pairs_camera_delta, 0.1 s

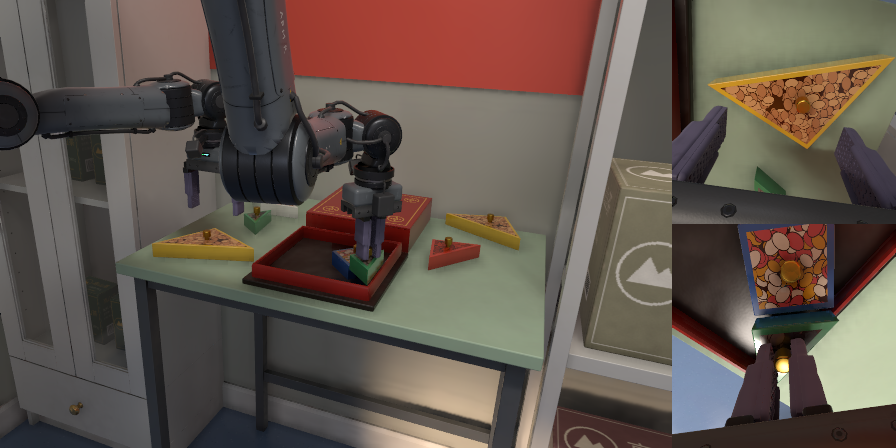R 58 47 944, -4 94 34, 88 -13 46, 15. L -243 -39 1068, -4 94 35, -93 -16 32, 94. Base. Camera 1269, 4 -94 -35

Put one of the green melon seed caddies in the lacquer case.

R: position x=-1 y=+12 z=+4 rotation rx=+0.1 ry=+0.0 rz=-0.1 grip=-15 | L: position x=+0 y=+0 z=+0
